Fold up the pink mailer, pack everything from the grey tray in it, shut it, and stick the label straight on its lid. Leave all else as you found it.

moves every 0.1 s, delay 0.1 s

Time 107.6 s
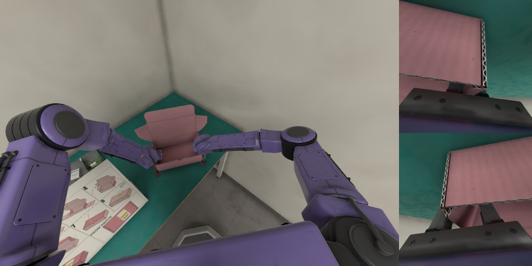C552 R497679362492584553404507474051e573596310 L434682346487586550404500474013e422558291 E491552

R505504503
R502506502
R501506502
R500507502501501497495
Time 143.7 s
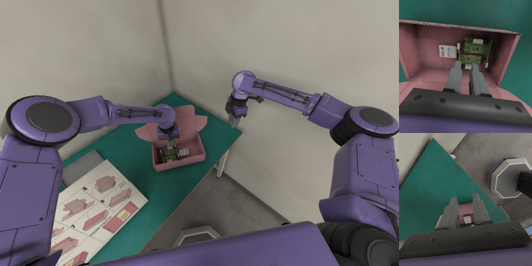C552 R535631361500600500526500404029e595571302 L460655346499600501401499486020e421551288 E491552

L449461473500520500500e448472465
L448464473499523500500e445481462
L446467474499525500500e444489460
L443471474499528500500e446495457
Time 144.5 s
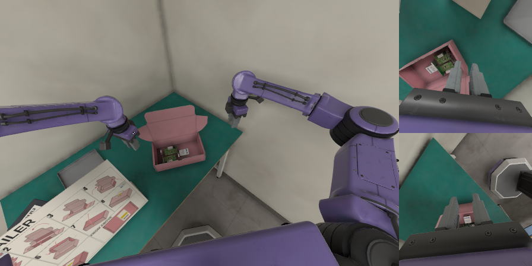C552 R535631361500600500526500404029e595571302 L427633329501600503407500538020e386540261 E491552

L437494473498540500500e460527452
L437500473498541500500e465531454
L437505472498541500500e470535455
L438511472499540501500e475537457
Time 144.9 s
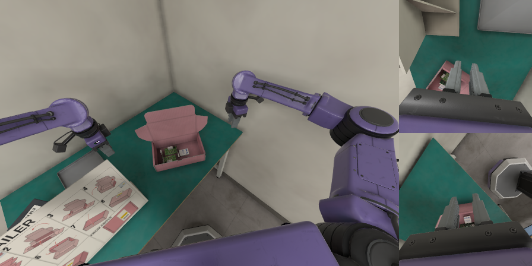C552 R535631361500600500526500404029e595571302 L404629319502600501437501578020e372548245 E491552

L438516472499540501500e479540458
L439521472499540501500e484541461
L440526472499539501500
L443530473500538501500
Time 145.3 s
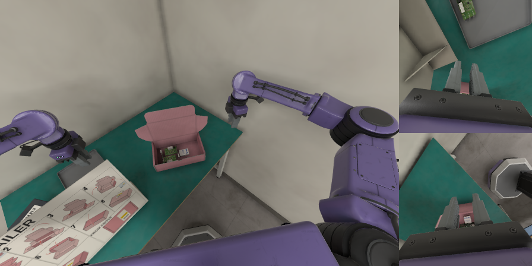C552 R535631361500600500526500404029e595571302 L383633310502600499479501598020e364561230 E491552

L445534473500537501500
L448538474500536501500
L450543475500535501500
L455548477501535501500
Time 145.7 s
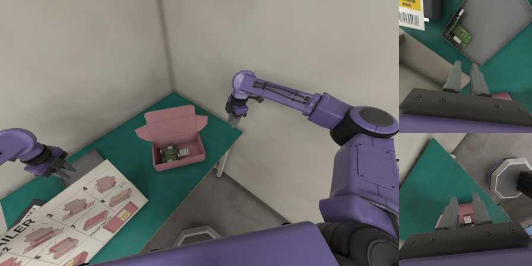C552 R536631361500600500526500404029e595570302 L364643301501600499523501597020e362574219 E491552

L462554480501536501500
L472547485501530501500
L483530491501519501500
hold
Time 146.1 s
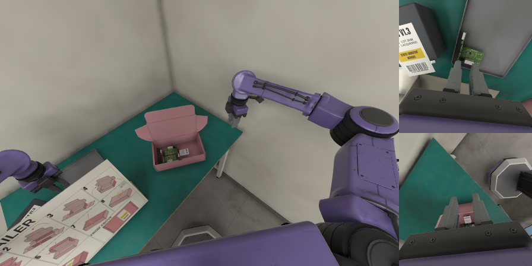C552 R536631361500600500526500404029e596570302 L351660294501600499559500581020e363579216 E491552

L498503499
hold
hold
L500500500
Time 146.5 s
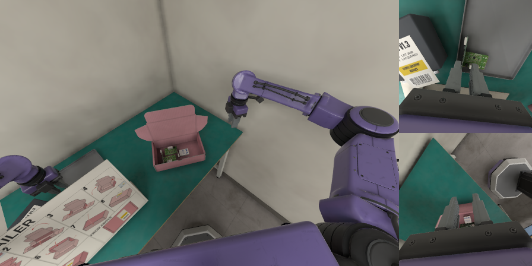C552 R535631361500600500526500404029e595570302 L349663294500600500565500576020e362579216 E491552

L500507499500501500500
L500519498
L500531497
L499536497500501501500
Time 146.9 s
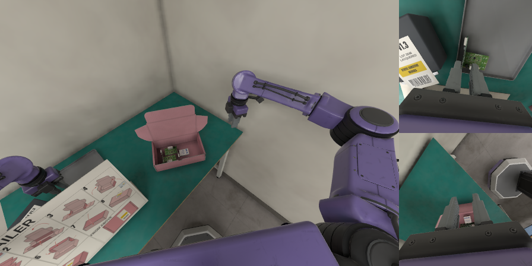C552 R535631361500600500526500404029e595570302 L349665293500600500565500576020e362578217 E491552

L499535498
L499531499
L500524499
hold
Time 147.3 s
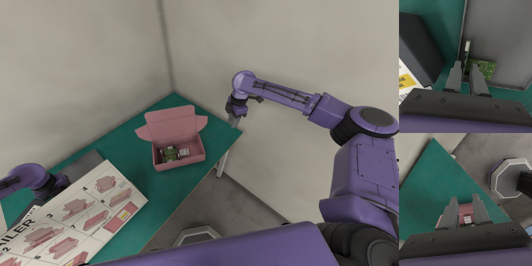C552 R535631361500600500526500404029e595570302 L349676293500600500566500575020e362573226 E491552

L500505500
hold
hold
hold
L500500500500500500480
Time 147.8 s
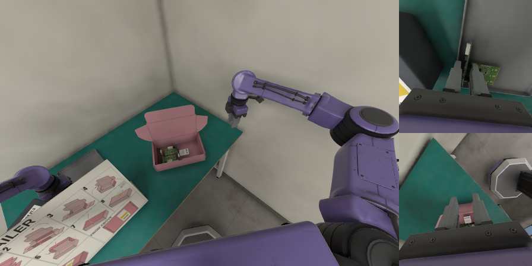C552 R535631361500600500526500404029e595570302 L349681293500600500566500575020e363573229 E491552

hold
hold
hold
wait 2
L500483500
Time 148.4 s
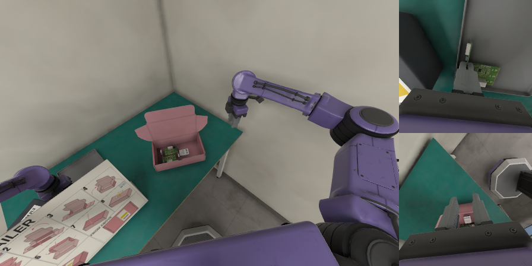C552 R535631361500600500526500404029e595570302 L349681293500600500566500575002e363573229 E491552

L503466501
L514452509
L527450517
L539453525
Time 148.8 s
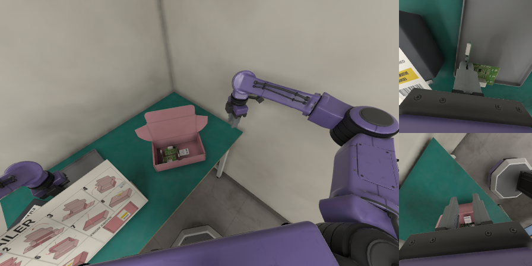C552 R536631361500600500526500404029e596571303 L351670294500600501566500575002e362575221 E491552

L545456530e501480517
L549458531
L550460531
L551462530500499500500
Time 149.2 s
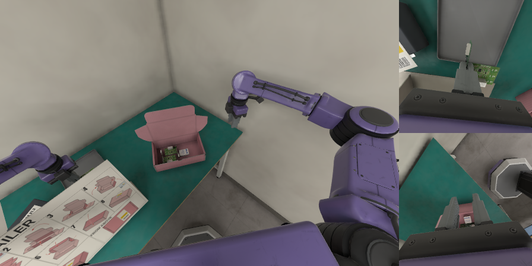C552 R535631361500600500526500404029e595571302 L366655303499600500566501575002e362570224 E491552

L552463530500498500500
L553465531
L554467531500498500500
L556470531500497499500e522471539
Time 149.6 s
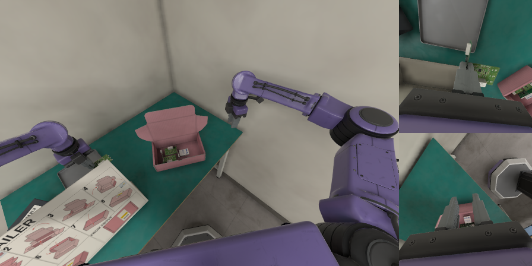C552 R536631361500600500526500404029e595571303 L381644313498600500565501576002e366558237 E491552

L557473530500495499500e525473539
L559477528500494499500e528477540
L561481528500493499500e531478540
L564488526500491500500e535482541
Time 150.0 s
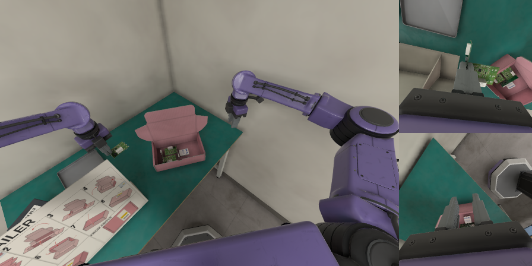C552 R535631361500600500526500404029e595571302 L403634324499600499560501580002e374548250 E491552

L565495524501488500500
L566505521501485499500
L566512518501483499500
L565520515500481499500
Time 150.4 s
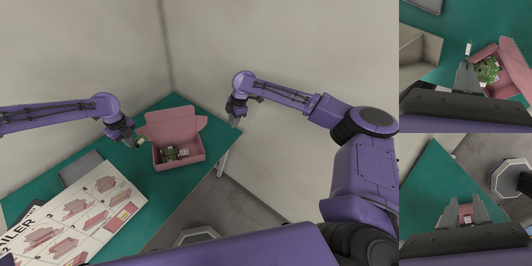C552 R535631361500600500526500404029e595570302 L425633332499600499548501588002e387542264 E491552

L563525513501480499500e545504537
L562528513501479499500e545509534
L561530513501478499500
L562530513501477499500
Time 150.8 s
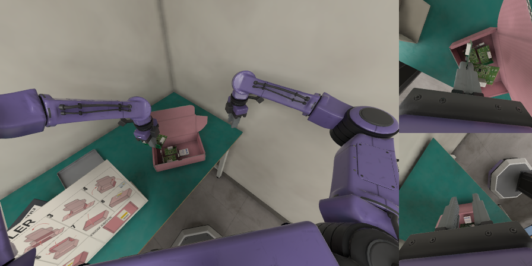C552 R535631361500600500526500404029e595571302 L444640336499600499529501596002e403543277 E491552

L562529514501477499500
L563527515502477500500
L563524517502477500500
L562522519502475500500
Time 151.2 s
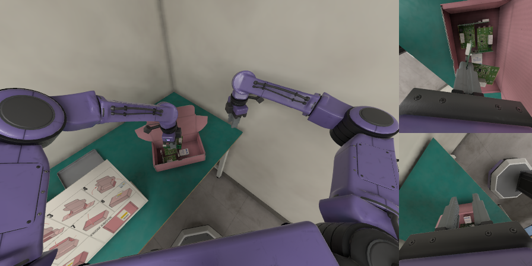C552 R535631361500600500526500404029e595571302 L468651341500600499500501600002e421548287 E491552

L558520520501475500500e552533511
L541514515501482500500
L521507509501490499500
hold
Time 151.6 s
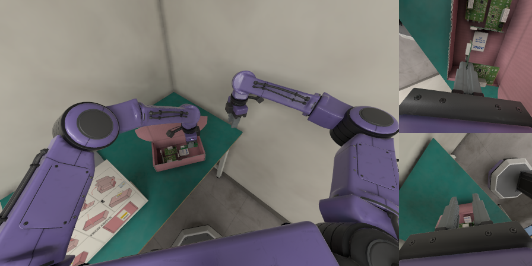C552 R535631361500600500526500404029e595571302 L486657346499600499475501597002e440558291 E491552

hold
hold
L499500500
hold
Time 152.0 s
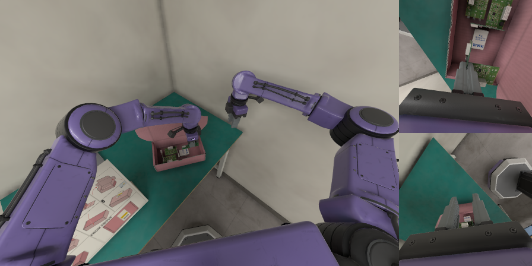C552 R536631361500600500526500404029e596571303 L487658347501600500473500596002e441559292 E491552

L500507500
L500518499
L500531499
L500539499
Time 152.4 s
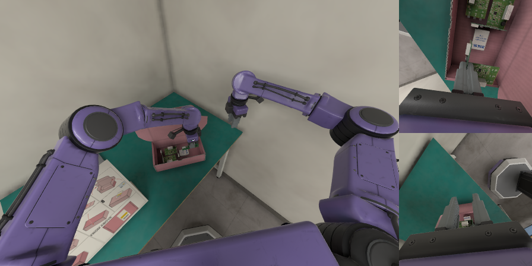C552 R535631361500600500526500404029e595571302 L486661347500600500473500596002e441560292 E491552

L500543500
L500542500
L500536500
L500527500
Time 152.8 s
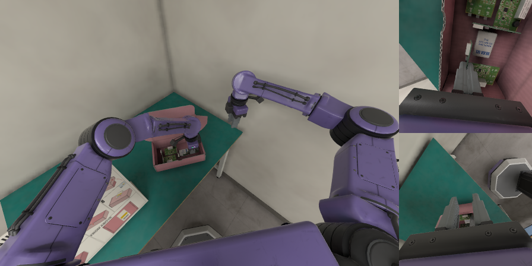C552 R535631361500600500526500404029e595571302 L486675347500600499473501596002e444570293 E491552

L499516500
hold
hold
hold
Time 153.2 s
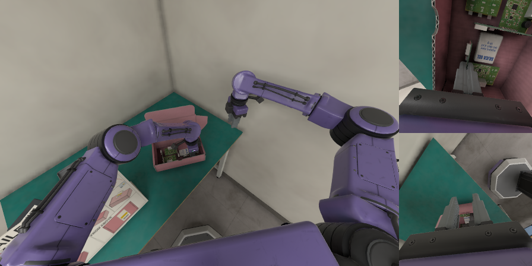C552 R535631361500600500526500404029e595571302 L486681347500600500473500596002e445576293 E491552

L500500500500500500518
hold
hold
hold
L500496500
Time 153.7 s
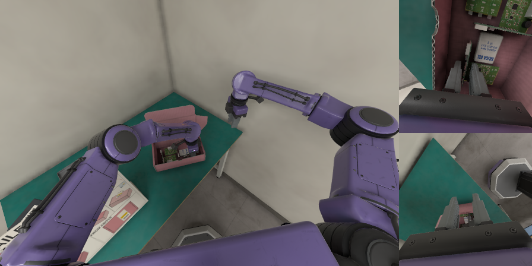C552 R535631361500600500526500404029e595571302 L486681347500600500473500596020e445576293 E491552

L500479500
L499459500
L494444498e482454497
L486442496500500498500
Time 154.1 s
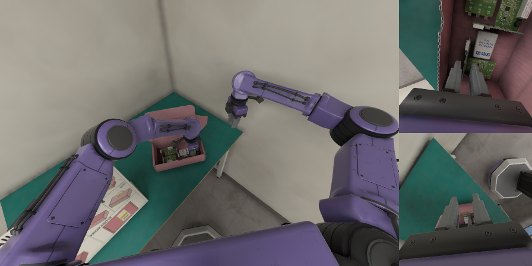C552 R535631361500600500526500404029e595571302 L486673347500600500473500596020e444571293 E491552

L470449493501500496500
R497498500 L455458490501500494500
R483487503500500502500 L446464487502500492500
R466474506499500504500e481493510 L442466486501500492500
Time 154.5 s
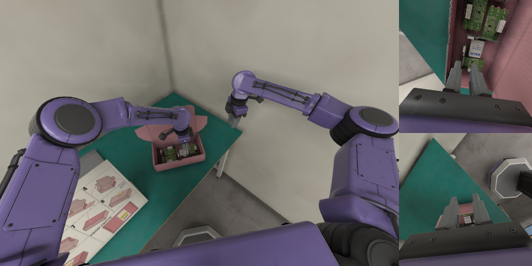C552 R535631361500600500526500404029e595571302 L476656345505600502473499596020e433555291 E491552

R453464508498500507500e472490514 L442466486501500491500
R448461508498500507500e467490515 L441467486501500492500
R448462508498500508500 L441467486502500492500
R447463509498500508500 L442468488502500492500
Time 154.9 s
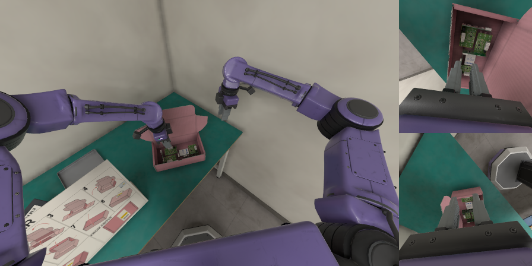C552 R521619363493600498526500404029e587568307 L457645340515599505473500596020e412544282 E491552

R445470510498500508500 L441470497501500492500e444502464
R442477511498500508500 L441474508501500492500
R438488513498500507500 L442480523501500492500
R436496514498500507500 L444486535501500493500
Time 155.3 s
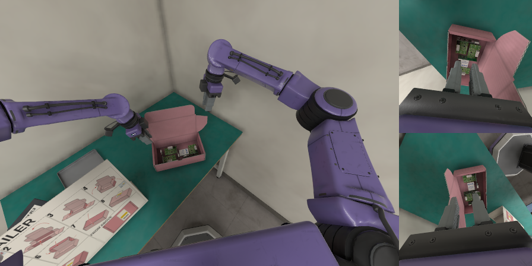C552 R502609367484599495526499404029e572564311 L437634340524597507473499596020e393542270 E491552

R435502515499500507500e435508505 L447490542501500493500
R440503514499500506500e434511499 L451491542502500494500
R458503510500500505500e451507498 L466493529
R478502504e475503498 L482496515501500498500
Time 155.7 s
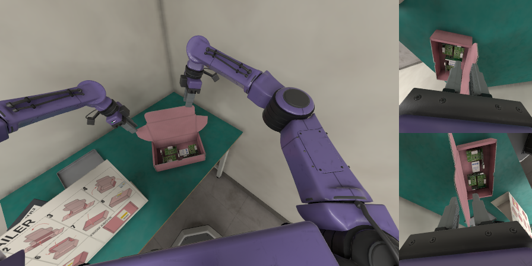C552 R480609371477597492527499404029e551565313 L420630353532594508474500596020e387551270 E491552

hold
hold
hold
hold
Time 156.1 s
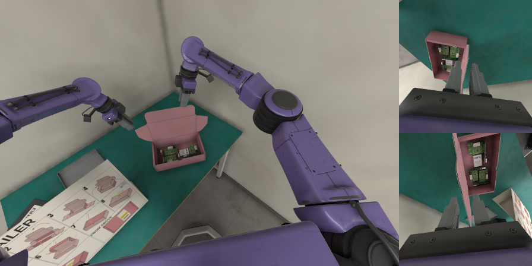C552 R477609372475597493527500404029e544566312 L417630356533594509474500596020e387553272 E491552

hold
hold
R499500500 L499500500
hold
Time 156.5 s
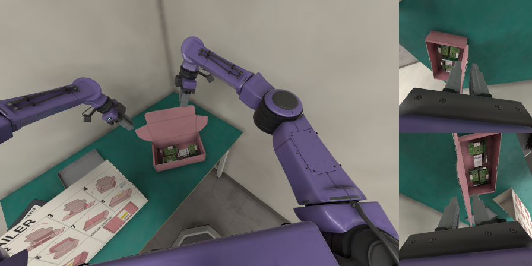C552 R477609372475597493527500404029e545566312 L417630355533594509474500596020e388553271 E491552

hold
hold
Le497505499
R500500500 Le492513498
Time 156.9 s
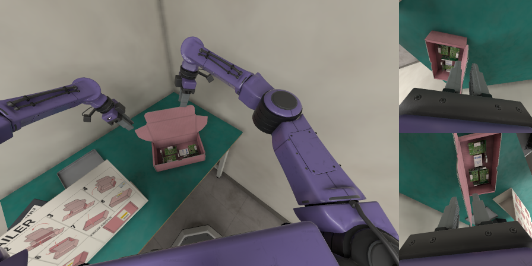C552 R477609372475597493527500404029e544566312 L417630356533594509474500596020e387553271 E491552

L501500499e488519496
Le488522497
Le489522496
Le490525497
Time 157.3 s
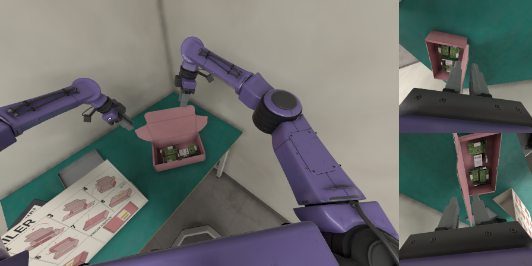C552 R477609372475597493527500404029e544566312 L417630355533594509474500596020e384558270 E491552

Le492521497
hold
hold
hold
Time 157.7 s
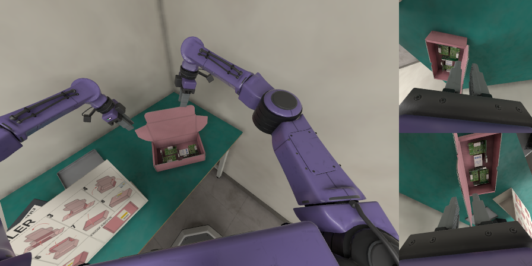C552 R477609372475597493527500404029e544566312 L417630355533594509474500596020e382565269 E491552

L500500500
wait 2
R497511500 L504511502500500500515
R494522499499500500500 L507521503
R492531499 L510529504499500500500
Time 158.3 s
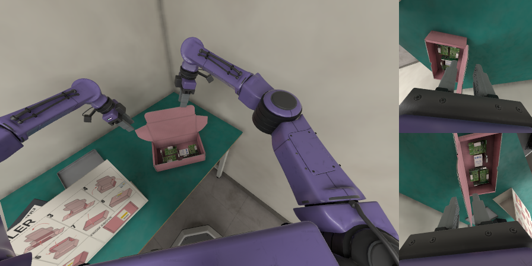C552 R477611373475597493527500404029e544566312 L417631356533594509473500596035e382565270 E491552

R492530499 L509528504
R494521499 L509526503
L509523502
L506516500
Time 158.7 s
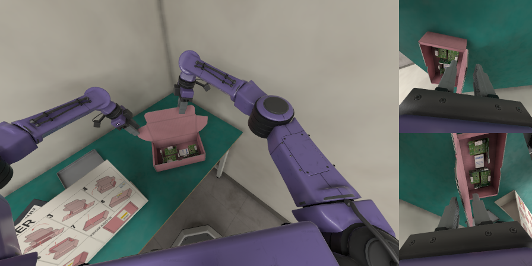C552 R474620372475597492527499404029e542570312 L421641357533594508474501596035e384569272 E491552

hold
hold
L500500500
hold
hold
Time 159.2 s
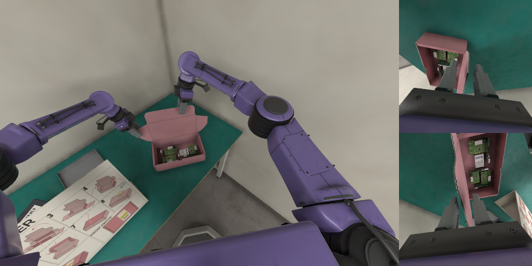C552 R474620372475597492527499404029e542571312 L422644357533594508474501596035e385571274 E491552

hold
R501499500 L501499500
R502499499 L502499499
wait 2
L500499500
